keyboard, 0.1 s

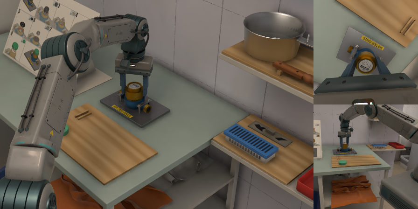R -56 918 1408, 0 100 -1, -98 0 19, 59. Base. Camera 1786, 1 57 82, 100 -2 0

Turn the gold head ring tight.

> x9
